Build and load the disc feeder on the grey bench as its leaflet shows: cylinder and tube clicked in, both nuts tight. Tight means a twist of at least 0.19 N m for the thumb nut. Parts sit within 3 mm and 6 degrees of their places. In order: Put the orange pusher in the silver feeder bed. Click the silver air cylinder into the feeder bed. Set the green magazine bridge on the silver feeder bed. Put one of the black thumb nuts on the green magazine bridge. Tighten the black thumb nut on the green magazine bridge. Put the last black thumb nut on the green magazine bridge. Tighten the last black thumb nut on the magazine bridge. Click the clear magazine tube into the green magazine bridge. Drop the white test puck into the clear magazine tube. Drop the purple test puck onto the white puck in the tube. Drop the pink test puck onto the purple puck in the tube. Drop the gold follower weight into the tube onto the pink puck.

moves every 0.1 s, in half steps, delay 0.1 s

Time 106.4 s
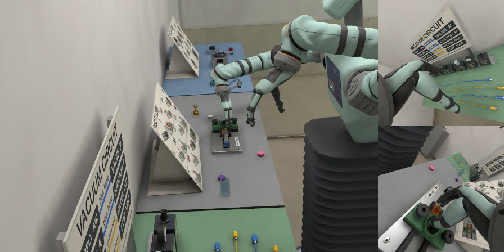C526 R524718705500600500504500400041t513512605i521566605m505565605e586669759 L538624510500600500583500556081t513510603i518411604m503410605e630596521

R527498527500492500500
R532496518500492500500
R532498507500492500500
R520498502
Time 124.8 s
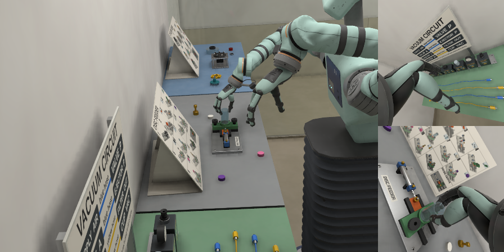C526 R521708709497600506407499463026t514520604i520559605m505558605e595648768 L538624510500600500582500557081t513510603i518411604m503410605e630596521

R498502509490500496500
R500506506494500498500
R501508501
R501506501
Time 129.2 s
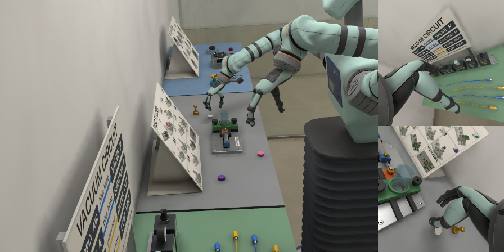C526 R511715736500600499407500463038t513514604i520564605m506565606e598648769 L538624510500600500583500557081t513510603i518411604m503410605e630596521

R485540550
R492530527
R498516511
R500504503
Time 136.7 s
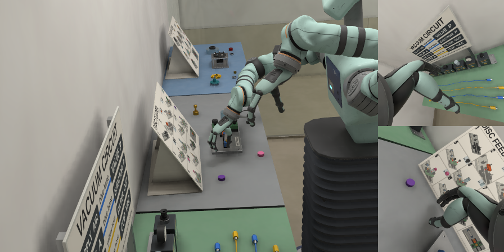C526 R514717636501600502407502464038t512514605i520565606m506565606e555670717 L538624509500600500582500557081t513510603i518411604m503410605e630596521

R492530394496500502500
R493530411
R495526442497500503500
R498522472
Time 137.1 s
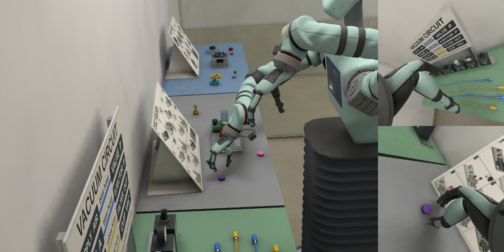C526 R512723618501600501407501464038t512514605i520565606m506565606e554673700 L538624509500600500582500557081t513510603i518411604m503410605e630596521

R499512492
R501502501
hold
hold
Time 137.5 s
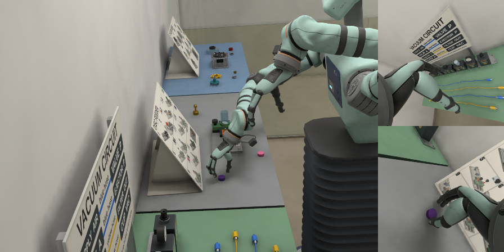C526 R512726615500600500407500464038t512514605i520565606m506565606e555675696 L538624510500600500582500557081t513510603i518411604m503410605e630596521

hold
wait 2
R502496504
hold
hold
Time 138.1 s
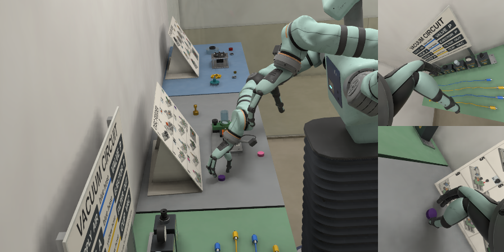C526 R512725615500600500407500464038t512514605i520565606m506565606e555675696 L538624509500600500582500557081t513510603i518411604m503410605e630596521

hold
R502504504e499496499
R502512504t500505500i500497500m500497500
R502514504t500507500i500494500m500494500
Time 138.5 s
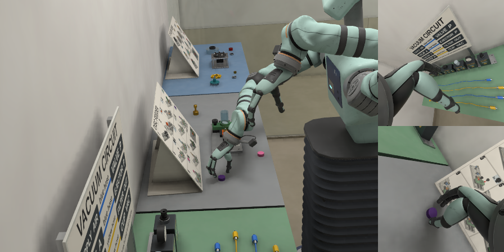C526 R512727616500600500407500464037t513515605i520564606m506564606e555675696 L538624509500600500582500557081t513510603i518411604m503410605e630596521

R504514504
R503508503t500506500i500494500m500494500
R503504503t500505500i500494500m500494500
Rt500505500i500494500m500494500
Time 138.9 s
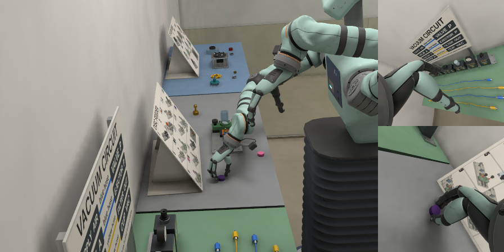C526 R512730616500600500407500464022t513522605i520557606m506557606e555676696 L538624509500600500582500557081t513510603i518411604m503410605e630596521

Rt500500499i500499500m500494500
Rt501504499i500497499m500499499
Rt501505499
hold
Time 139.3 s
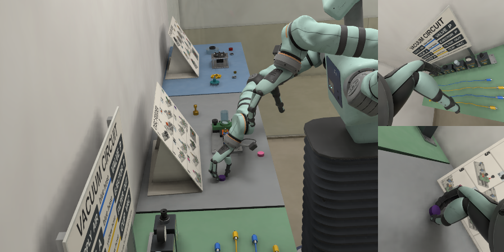C526 R512730616500600500407500464021t513522605i521556606m506555605e556676696 L538624509500600500582500557081t513510603i518411604m503410605e630596521

R501496501
R501494501
R502484504
R502472510
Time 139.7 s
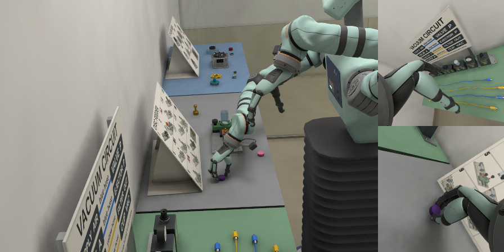C526 R512729616500600500407500464021t513522605i521556606m506555605e555676696 L538624509500600500582500557081t513510603i518411604m503410605e630596521

R504458528
R507446552
R509446580
R512454601e506472599
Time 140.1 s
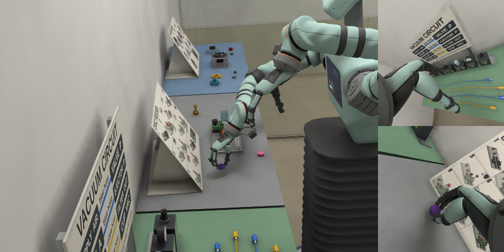C526 R513719627499600500407500464021t513522605i521556606m506555605e554672708 L538624509500600500583500556081t513510603i518411604m503410605e630596521

R512462613
R513470615
R514472617500498497500
R513472618
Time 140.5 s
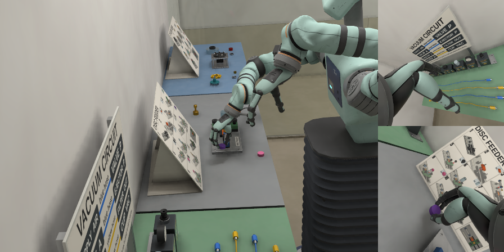C526 R515712652500600500407499463021t513522605i521556606m506555605e560666732 L538624510500600500583500556081t513510603i518411604m503410605e630596521

R513472618
R513474618
R513474618
R513472618
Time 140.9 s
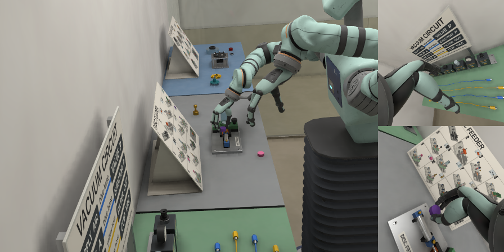C526 R518707677500600500407500463021t513522605i521556606m506555605e573658753 L538624510500600500583500556081t513510603i518411604m503410605e630596521

R513472618
R513476615
R513482603
R511490584
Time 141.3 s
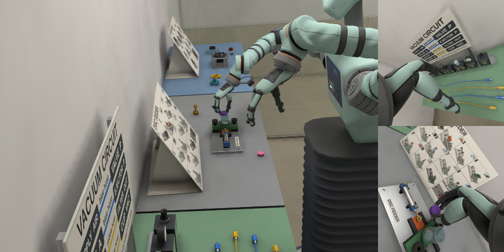C526 R520702702500600499407500463021t513522605i521556606m506555605e590647766 L538624510500600500583500556081t513510603i518411604m503410605e630596521

R506502556
R503508532
hold
hold
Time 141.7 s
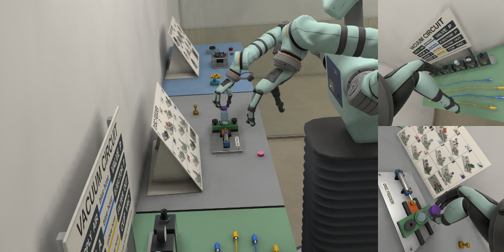C526 R521703710500600499407500463021t513522605i521556606m506555605e595644768 L538624510500600500582500557081t513510603i518411604m503410605e630596521

R503498500
hold
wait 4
R501498499
hold
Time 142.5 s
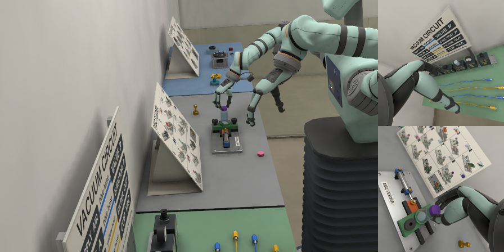C526 R521703710500600500407500463021t513522605i521556606m506555605e595644768 L538624510500600500582500557081t513510603i518411604m503410605e630596521

hold
hold
R503500500499500499500
R501504501497500497500
R501506501498500496500
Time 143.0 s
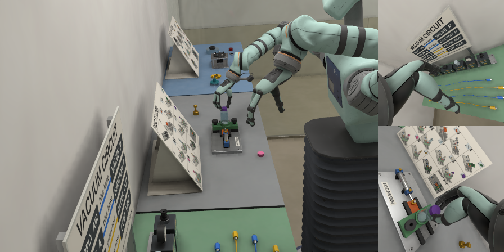C526 R521704710501600499407501463021t513522605i521556606m506555605e595644768 L538624510500600500582500557081t513510603i518411604m503410605e630596521

R503506500
R503504500e494496498
R501504501e496496499
Re500504500
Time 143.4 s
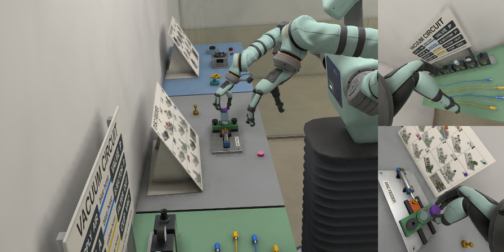C526 R521706710503600499407502463021t513522605i521556606m506555605e594644768 L538624510500600500583500556081t513510603i518411604m503410605e630596521

hold
R503498500
hold
hold
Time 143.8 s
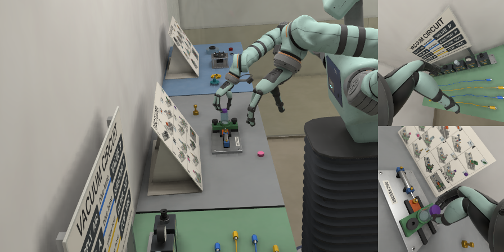C526 R521706710503600499407502463021t513522605i521556606m506555605e595645768 L538624510500600500582500557081t513510603i518411604m503410605e630596521

hold
Rt500502500i499498500
Rt500499500i500499500m500499500
Ri500501500m500501500
Rt500499500i500502500m500502500
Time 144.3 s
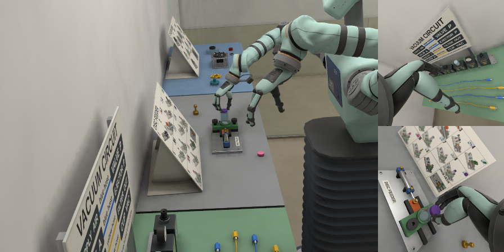C526 R521706710503600499407502463023t513521605i521556606m506555605e595645768 L538624510500600500582500557081t513510603i518411604m503410605e630596521

Rt500498500i500503500m500503500
Rt500497500i500503500m500504500
Ri500503500
hold
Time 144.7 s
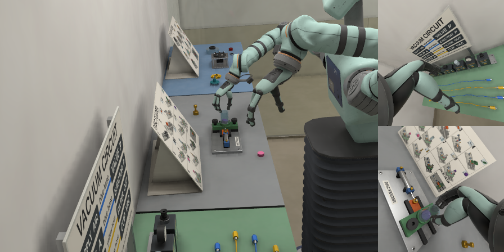C526 R521706710503600499407502463029t512518605i521560606m506560605e595645768 L538624510500600500582500557081t513510603i518411604m503410605e630596521

hold
hold
Ri499499499
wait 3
R505488494
R512480484
R527486457
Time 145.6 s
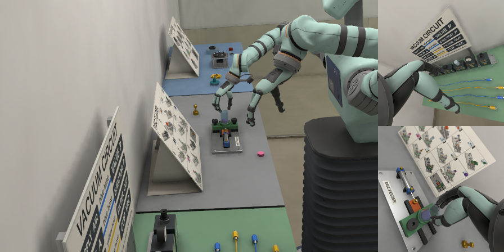C526 R521705709503600499407502463030t512518605i520560605m506560605e594644768 L538624510500600500582500557081t513510603i518411604m503410605e630596521

R542502428500500503500t500498499i500502500m500503500
R553518408t500496499i500505500m500505500
R558530399t500496500
R559536397
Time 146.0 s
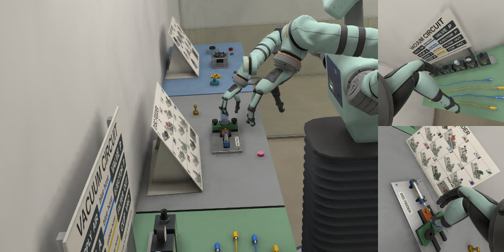C526 R531707692501600499407501463035t512515604i520563605m506563605e588653764 L538624510500600500582500557081t513510603i518411604m503410605e630596521

R560540396501500501500
R562540397
R559540400
R554540409500500503500
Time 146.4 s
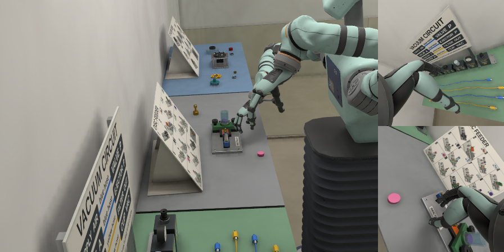C526 R544716670501600500407501463039t512513605i520565605m506565605e577672750 L538624510500600500582500557081t513510603i518411604m503410605e630596521

R547538426e476568431
R531532453
R516524476
R507512493
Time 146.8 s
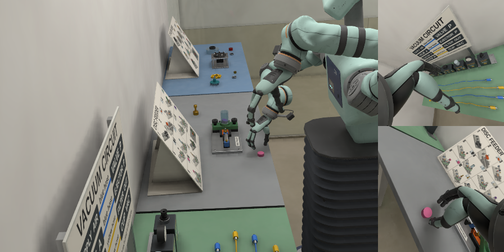C526 R552724655499600500407500463039t512513605i520565605m506565605e574683739 L538624509500600500583500556081t513510603i518411604m503410605e630596521

hold
hold
hold
hold
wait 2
